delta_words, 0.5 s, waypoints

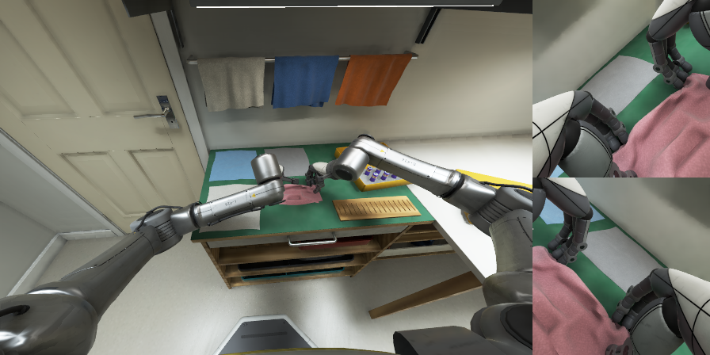R 190 547 484, -4 100 -1, -27 0 96, 28, tips 15 28 134, 25 72 135, 6 72 135, -11 73 131. L 45 547 475, 4 100 0, -20 1 -98, 34, tips 14 -24 134, 25 -74 135, 6 -74 135, -12 -74 132. Base. Head -4 45. Camera 563, 0 71 70, 100 0 0

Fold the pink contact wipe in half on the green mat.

R near 6 open 21t498487500i500509500m500509500r500509500 L near 6 open 15t499506500i500491500m500492500r500491500 B500500500
